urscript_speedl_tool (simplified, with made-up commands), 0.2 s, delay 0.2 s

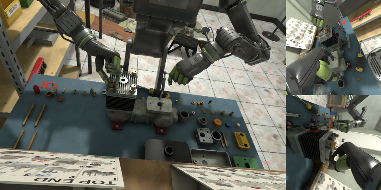R -26 444 429, 23 58 -78, 97 -5 25, 0, tips 12 39 122, 16 60 124, 6 45 63, -11 43 55, -22 42 51. L 232 480 518, 0 100 1, 95 0 30, 39, tips 15 -10 124, 15 -84 125, 7 -43 74, -10 -40 66, -21 -39 60. Base. Camera 662, 13 74 66, 98 -18 0

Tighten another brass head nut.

right: speedl(in_tool([0.000, 0.000, 0.000, 0.00, 0.00, 0.00]), a=5)
right: rq_move(255)
right: set_thumb([-0.052, -0.166, 0.161])
right: set_index([-0.054, 0.183, 0.194])
right: set_middle([0.000, 0.000, 0.000])
right: set_ring([0.000, 0.000, 0.000])
right: set_little([0.000, 0.000, 0.000])
left: speedl(in_tool([0.000, 0.000, 0.000, 0.00, 0.00, 0.00]), a=5)
left: rq_move(151)
left: set_thumb([0.000, 0.000, 0.000])
left: set_index([0.000, 0.000, 0.000])
left: set_middle([0.000, 0.000, 0.000])
left: set_ring([0.000, 0.000, 0.000])
left: set_little([0.000, 0.000, 0.000])
set_base([0.000, 0.000, 0.00])
